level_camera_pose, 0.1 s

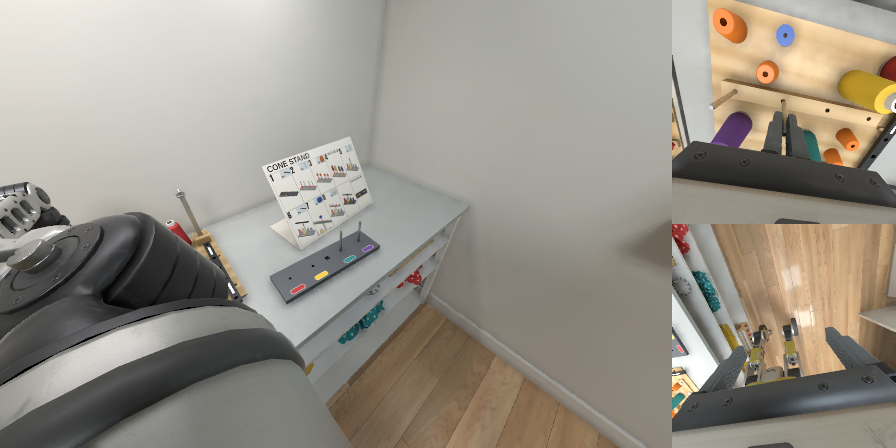R 352 160 15, 0 100 0, 65 0 -76, 110. L -612 439 369, 0 100 0, 78 0 63, 7. Base. Head 49 38. Camera 552, 0 62 79, 100 0 0
R588540254500600500565500424110 L347610342500600500578500563007 B500500500 E500500

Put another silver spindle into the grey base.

L353604345500600500578500563000
